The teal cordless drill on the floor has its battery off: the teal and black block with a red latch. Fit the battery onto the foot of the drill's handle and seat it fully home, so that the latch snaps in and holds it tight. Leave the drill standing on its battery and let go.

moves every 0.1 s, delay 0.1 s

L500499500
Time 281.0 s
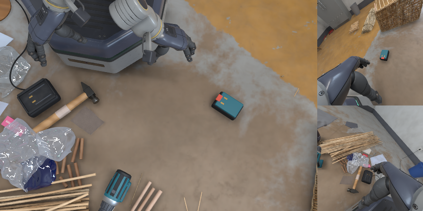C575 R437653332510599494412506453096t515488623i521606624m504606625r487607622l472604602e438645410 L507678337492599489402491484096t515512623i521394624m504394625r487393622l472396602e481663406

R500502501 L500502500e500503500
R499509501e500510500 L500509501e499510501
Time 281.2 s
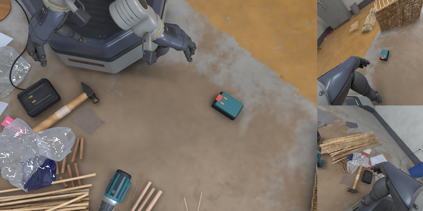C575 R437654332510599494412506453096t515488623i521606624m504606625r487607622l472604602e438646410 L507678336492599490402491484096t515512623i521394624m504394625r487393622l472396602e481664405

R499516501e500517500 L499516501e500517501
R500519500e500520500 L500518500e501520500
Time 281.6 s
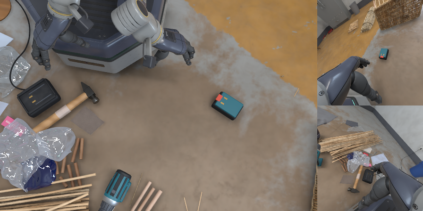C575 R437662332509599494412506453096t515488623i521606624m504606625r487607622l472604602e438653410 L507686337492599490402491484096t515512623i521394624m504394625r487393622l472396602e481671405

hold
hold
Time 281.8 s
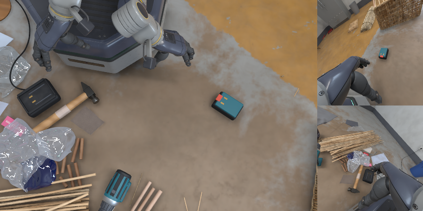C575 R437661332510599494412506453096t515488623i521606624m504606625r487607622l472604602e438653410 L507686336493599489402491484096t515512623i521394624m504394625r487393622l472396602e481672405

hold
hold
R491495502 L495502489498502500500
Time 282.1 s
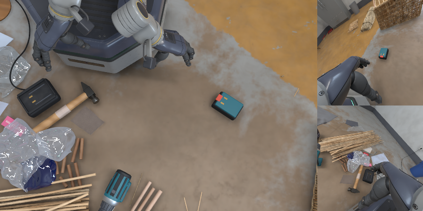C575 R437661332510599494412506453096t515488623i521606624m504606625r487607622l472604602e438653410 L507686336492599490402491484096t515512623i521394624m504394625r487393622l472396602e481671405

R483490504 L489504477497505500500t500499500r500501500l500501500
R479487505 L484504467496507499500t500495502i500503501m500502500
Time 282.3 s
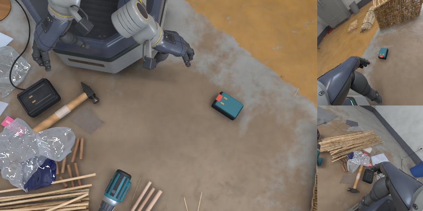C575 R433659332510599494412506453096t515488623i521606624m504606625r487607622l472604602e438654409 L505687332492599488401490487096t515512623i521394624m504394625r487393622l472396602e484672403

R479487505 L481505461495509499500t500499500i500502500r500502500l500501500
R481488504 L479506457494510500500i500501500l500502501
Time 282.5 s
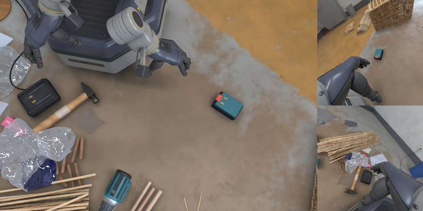C575 R429657333510599494412506453096t515488623i521606624m504606625r487607622l472604602e437654409 L501688323492599485401491494096t515509624i521397625m504395625r487394622l472397602e490673396

R484490503 L479506455494510500500t500501500m500501500
R491494502 L479506455494510500500t500499500r500501500l501502502
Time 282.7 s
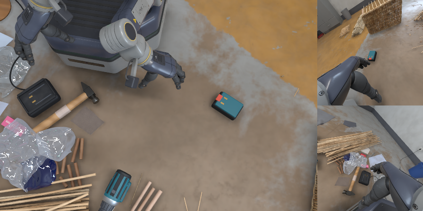C575 R425654334510599494412506453096t515488623i521606624m504606625r487607622l472604602e437654408 L496690313491598481400491502096t515510623i521396625m504396625r487395622l472398603e496673389

L478506455494509500500t500499501i500501501m500501500r500501500
L478506455493510500500m500501500r500501500
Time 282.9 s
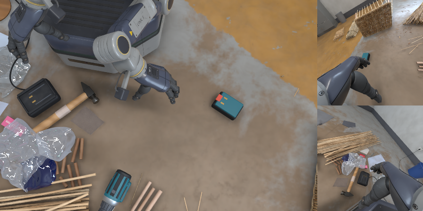C575 R424654334510599494412506453096t515488623i521606624m504606625r487607622l472604602e437654407 L492691306490597479401492507096t515510623i521396624m504396625r488396622l472399604e501672380

L479506455493510500500t500498501i500502501m500502500r500501500l500499500
L479506455494510500500r500501500e510490467
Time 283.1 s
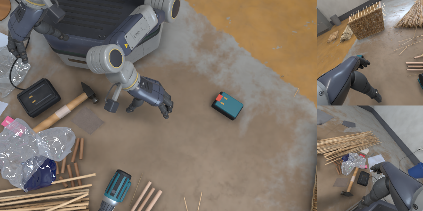C575 R424654334510599494412506453096t515488623i521606624m504606625r487607622l472604602e437654407 L488693296489596475401493515096t515509624i521397625m504397625r488396622l473399604e503670373

L478506454494510500500m500501500r500502500l499500500e507489466
L479506455493510500500t500495501i500502500m500501500e503489469
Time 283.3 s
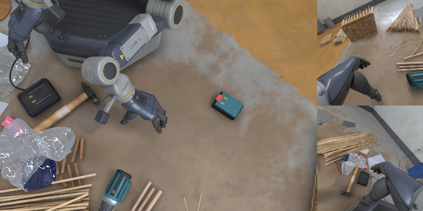C575 R425654334510599494412506453096t515488623i521606624m504606625r487607622l472604602e437654407 L483694286488595472403494522095t515508624i521398625m504398625r488397622l473399604e505668365

L479506455493510500500t500499500i500501500m500502500
L479508455494510499500t500497500r500501500
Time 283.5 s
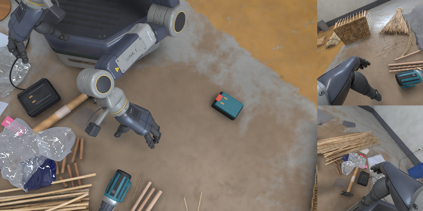C575 R425654334509599494412506453096t515488623i521606624m504606625r487607622l472604602e437654407 L477696273485594468405496531091t515505625i521400626m504399625r488398622l472401605e505665359

L479510456494509499500t500502499i500500499m500501500
L480512459495507500500i500501500
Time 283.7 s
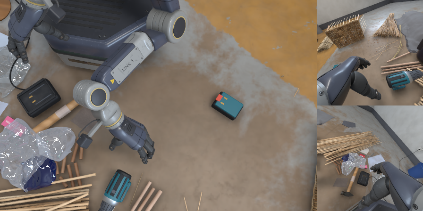C575 R425654334509599494412506453096t515488623i521606624m504606625r487607622l472604602e437654407 L474698266484593466407498536090t515505625i521399625m504400625r488399622l472401605e503662353

L482513463496506500500
L485514468497505500500e490485478
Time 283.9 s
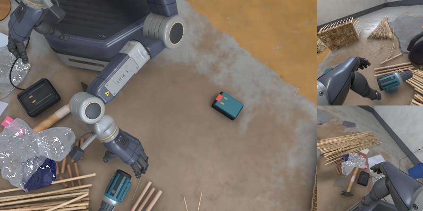C575 R425654334509599494412506453096t515488623i521606624m504606625r487607622l472604602e437654407 L468702255483592464409499542092t515506624i521400625m504400625r488399622l472401605e500659347

L488514474497503500500
L490512480498502500500
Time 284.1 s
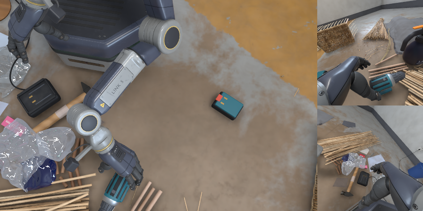C575 R425654334509599494412506453096t515488623i521606624m504606625r487607622l472604602e437654407 L466705249482591463410500544092t515507624i521400625m504400625r488399622l472401605e498656343

L492509485499502501500
L496504491
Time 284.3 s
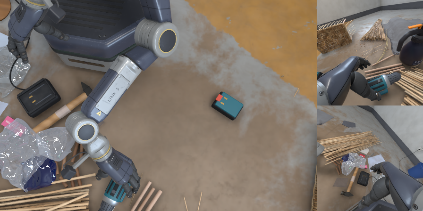C575 R425654334509599494412506453096t515488623i521606624m504606625r487607622l472604602e437654408 L464707245481591463411500545092t515507624i521400625m504400625r488399622l472401605e495654340

hold
hold
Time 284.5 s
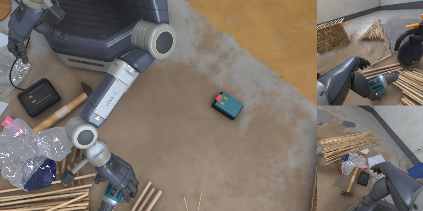C575 R425654334509599494412506453096t515488623i521606624m504606625r487607622l472604602e437654408 L463707244480591463411500546092t515507624i521400625m504400625r488399622l472401605e495654340

hold
L499508499t500498500r500502500l500501500
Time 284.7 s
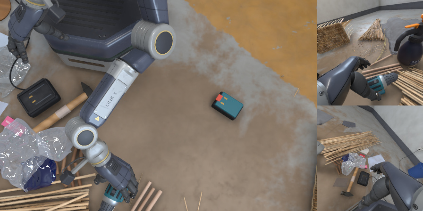C575 R425654334510599494412506453096t515488623i521606624m504606625r487607622l472604602e437654407 L464708244480591462411500546092t515507624i521400625m504400625r488399622l472401605e495654340

L498517498t500496500i500504500m500504500r500504500l500502501
L498522497t500493501i500503500m500502500
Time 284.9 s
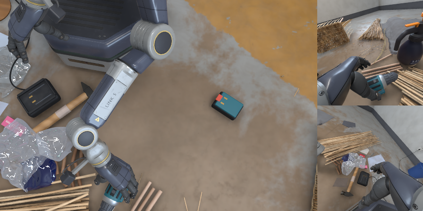C575 R425654334510599494412506453096t515488623i521606624m504606625r487607622l472604602e437654407 L463711244480591463411500546089t515504624i521401626m504400625r488401621l473403606e493653339

L498524496t500496500i500502500m500503500r500503500l500501500
L498524496t500495500i500501500r500503500
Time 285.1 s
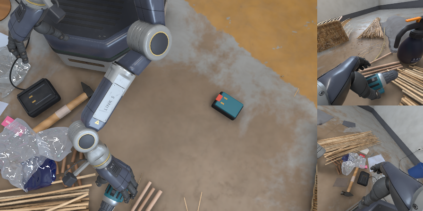C575 R425654334510599494412506453096t515488623i521606624m504606625r487607622l472604602e437654407 L463718243480591463411500546082t515500625i521403626m504403625r488403621l473405607e491653338

L498521496499500499500t500490501i500505501m500503500r500503500l500501500
L498518497t500498500i500501500m500501500
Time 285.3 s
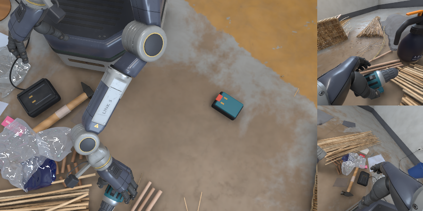C575 R425654334510599494412506453096t515488623i521606624m504606625r487607622l472604602e437654407 L462722242481591462411500546078t515497625i521405626m504404625r488405621l473408608e487651337

L498515498t500494500i500503500m500503500r500502500l499498499
L499512498t499504499i500500499m500503500
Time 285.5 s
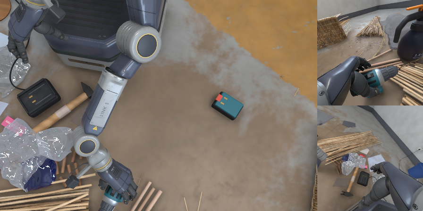C575 R425654334510599494412506453096t515488623i521606624m504606625r487607622l472604602e437654408 L462725241481590462411501546074t515495625i521406626m504405625r488406621l473409608e484650336

L499509499t500501500m500502500l499497499
Lt500505500i500501500m500502500
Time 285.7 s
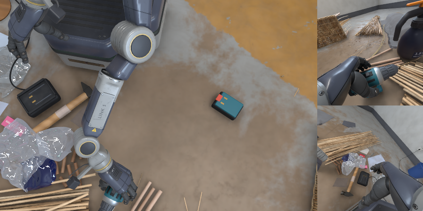C575 R425654334510599494412506453096t515488623i521606624m504606625r487607622l472604602e437654408 L462728241481590462411501546074t515496624i521407625m504407625r488407621l473409608e481649335

L500500500i500501500m500501500
hold
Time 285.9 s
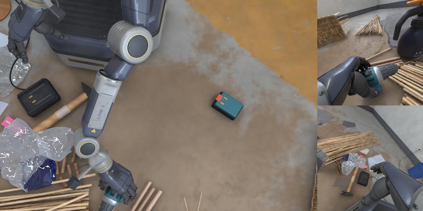C575 R425654334510599494412506453096t515488623i521606624m504606625r487607622l472604602e437654408 L462728241481590462411501546076t515498625i521408625m504408625r488407621l472406608e480649335

Lt500497500i500504500m500504500r500505500l500504501
Li500505500m500505500l500505502
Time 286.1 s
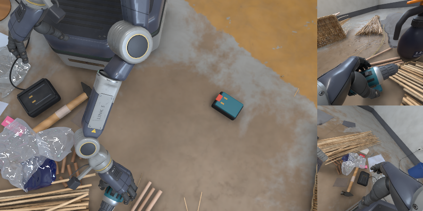C575 R425654334510599494412506453096t515488623i521606624m504606625r487607622l472604602e437654407 L462728241481590462411501546075t515498625i521409625m504408625r488408621l473408608e480649335

Lt500496500i500505500m500505500r500505500l500505501
Lt500496500i500505500m500505500r500505500l500503500
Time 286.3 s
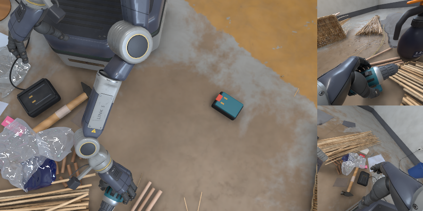C575 R425654334510599494412506453096t515488623i521606624m504606625r487607622l472604602e437654407 L462728241481590462411501546067t515495625i521413625m504413625r488412621l473413610e480649335

Li500505500m500505500r500505500l500503500
Lt500496500i500505500m500505500r500505500l500504500
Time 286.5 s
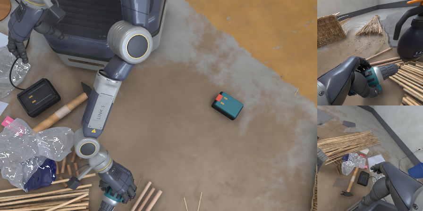C575 R425654334510599494412506453096t515488623i521606624m504606625r487607622l472604602e437654407 L462728241481590462411501546063t515493625i521416625m504415625r488415621l473415609e480649335

Lt500496500i500505500m500505500r500505500l500504500
Lt500496500i500505500m500505500r500505500l500503500
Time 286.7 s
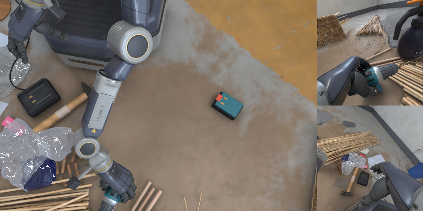C575 R425654334510599494412506453096t515488623i521606624m504606625r487607622l472604602e437654407 L462728241481590462411501546058t515491625i521419625m504418625r488418621l473418610e480649335

Lt500496500i500505500m500505500r500505500l500503500
Lt500496500i500505500m500505500r500505500l500503500
